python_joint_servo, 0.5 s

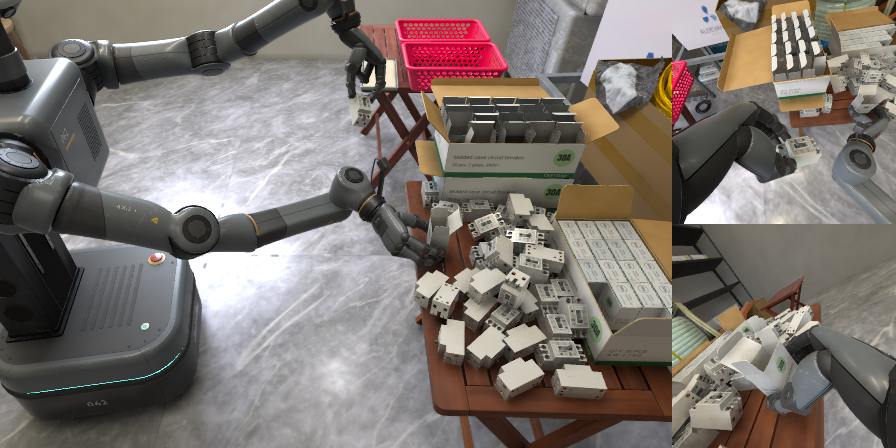R joints 57 10 -40 36 -30 -77 173, 816 -230 539, 90 -21 -38, -23 -97 -1, 49, tips 16 11 124, 26 76 124, 6 76 124, -13 40 60. L joints 81 29 -32 62 64 -96 58, 710 61 738, -28 -41 -87, -93 -12 36, 26, tips 16 -28 124, 26 -71 125, 6 -71 125, -14 -43 57. Torso joints 215. Camera 508 -893 1216, 11 74 -66, 99 -15 0
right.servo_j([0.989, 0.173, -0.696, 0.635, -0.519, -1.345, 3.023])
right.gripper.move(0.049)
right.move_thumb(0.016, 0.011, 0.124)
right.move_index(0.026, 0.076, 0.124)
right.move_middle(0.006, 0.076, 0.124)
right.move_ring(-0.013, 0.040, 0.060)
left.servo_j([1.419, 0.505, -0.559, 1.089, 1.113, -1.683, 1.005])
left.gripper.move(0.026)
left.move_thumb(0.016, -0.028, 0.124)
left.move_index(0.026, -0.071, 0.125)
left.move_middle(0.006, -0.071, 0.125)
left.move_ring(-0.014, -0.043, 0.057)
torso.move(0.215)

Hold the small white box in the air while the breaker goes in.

right.servo_j([0.967, 0.207, -0.674, 0.752, -0.530, -1.396, 2.948])
right.gripper.move(0.034)
right.move_thumb(0.017, 0.022, 0.123)
right.move_index(0.026, 0.071, 0.123)
right.move_middle(0.006, 0.069, 0.123)
right.move_ring(-0.013, 0.042, 0.056)
left.gripper.move(0.011)
left.move_thumb(0.018, -0.042, 0.120)
left.move_index(0.025, -0.063, 0.123)
left.move_middle(0.006, -0.065, 0.123)
left.move_ring(-0.013, -0.043, 0.057)
